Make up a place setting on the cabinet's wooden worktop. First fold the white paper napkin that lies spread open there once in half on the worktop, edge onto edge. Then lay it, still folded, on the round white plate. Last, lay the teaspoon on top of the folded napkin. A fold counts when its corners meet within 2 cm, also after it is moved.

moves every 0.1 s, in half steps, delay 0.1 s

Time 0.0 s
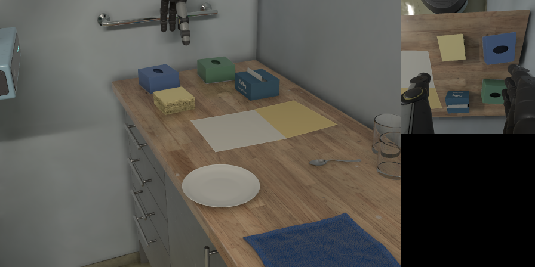C526 R480598640501600500472500596152t500408676i530590678m500590678r470590678e419457573

hold
R506504488500508500500t500503500i500497500m500497500r500497500
R516514468500522500500t500507500i500493500m500493500r500493500
R529524445500538500500t500510500i500490500m500490500r500490500
R537530426500550500500t500510500i500490500m500490500r500490500
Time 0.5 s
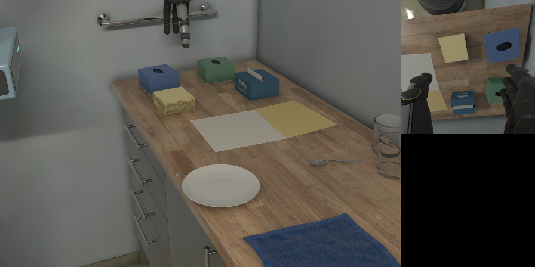C526 R482600636501600500482500598149t500413677i530585679m500585679r470585679e420457573

R541534418500556500500t500509499i500490499m500490499r500490499
R543536414500558500500t500508499i500490499m500490499r500490499
R546536415500558500500t500507500i500489500m500489500r500489500
R543536414500560500500t500506500i500489500m500489500r500489500
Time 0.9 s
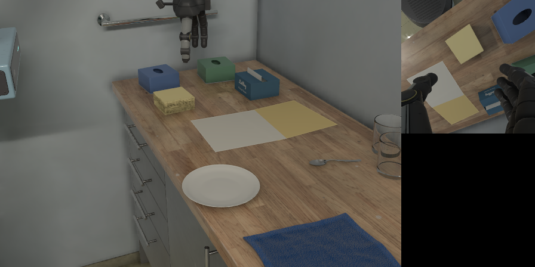C526 R491608619500600500523500597124t500424676i530571678m500571678r470571678e423458570

R543536414500560500500t500507500i500489500m500489500r500489500
R541536416500558500500t500508500i500489500m500489500r500489500
R544536416500558500500t500508499i500489500m500489500r500489500
R543534414500558500500t500509499i500489500m500489500r500489500
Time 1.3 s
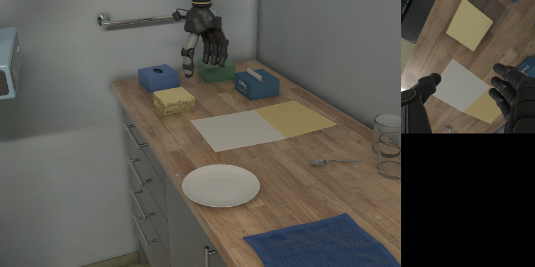C526 R500615601500600500562500578104t500431676i530558678m500558678r470558678e429461568

R542534417500558500500t500510500i500488500m500488500r500488500e529522498
R542534417499558498500t500510500i500488500m500488500r500488500e529524498
R537530429499548498500t500511500i500488500m500488500r500488500e528524497
R526524445500536500500t500510500i500488500m500488500r500488500
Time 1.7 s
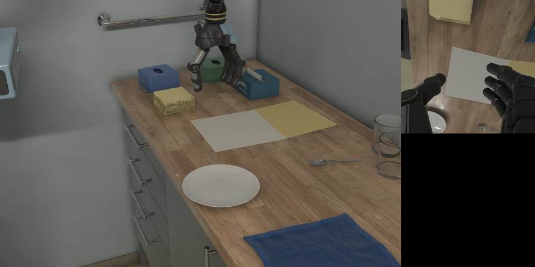C526 R509623583500600500589500545079t500442676i530544678m500544678r470544678e435466566

R516512468500522500500t500510500i500495500m500495500r500495500
R506506488t500510500i500495500m500495500r500495500
R502500499t500511500i500497500m500497500r500497500
Rt500512500
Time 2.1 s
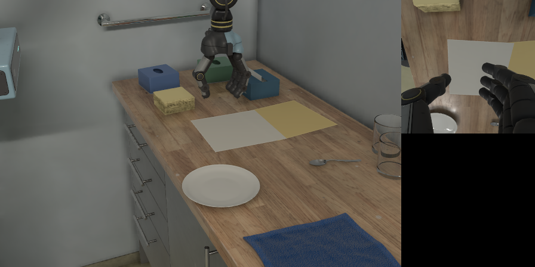C526 R512625578500600500594500533060t500453676i530536678m500536678r470536678e439468565

Rt500503500i500498500m500498500r500498500
Rt500508498i500494499m500494499r500494499
Rt500502500i500499500m500499500r500499500
R500502500t500502500
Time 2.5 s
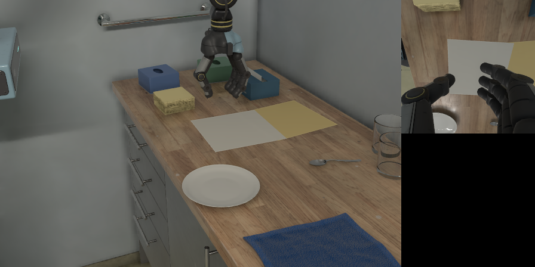C526 R512625578500600500594500533047t500462675i530531678m500531678r470531678e439468565

Rt500508499i500498500m500498500r500498500e507496502
Rt500502500i500502500m500502500r500502500e511490504
Re514488505
Re516488505
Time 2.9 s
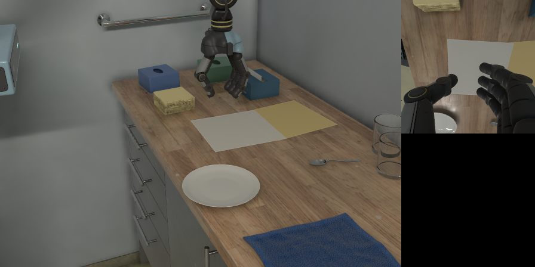C526 R513625578500600500594500533043t500466675i530532678m500532678r470532678e440467566

Re519486505
Re521484504
Re521484504
R499500498e521484504
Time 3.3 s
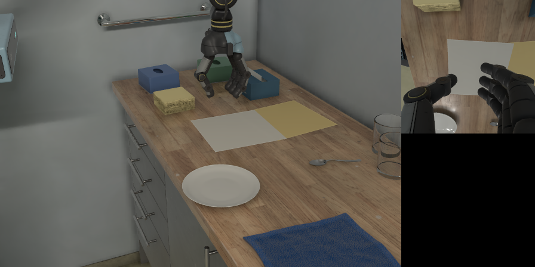C526 R512626578500600500594500533046t500465675i530534678m500534678r470534678e444464567

Re518484504
Re517488502
Re514488502
Re511490502
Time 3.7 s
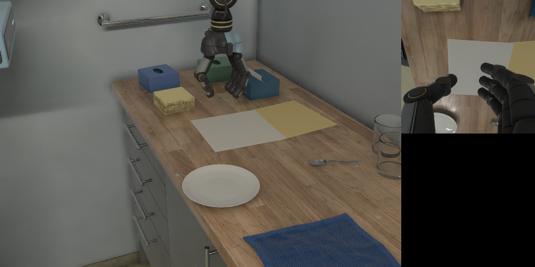C526 R512625578500600500594500533046t500465675i530534678m500534678r470534678e448461568

R500498500
hold
hold
hold
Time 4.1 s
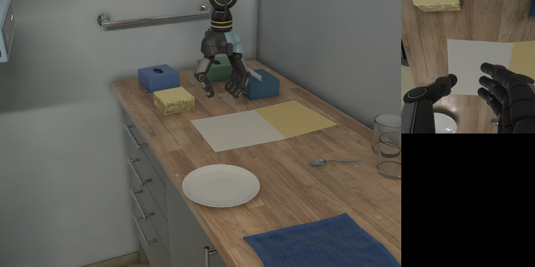C526 R512626578500600500594500533046t500465675i530534678m500534678r470534678e449460568

hold
R491516492498500501500
R481534482
R472552473498502504500
R470558470498502504500
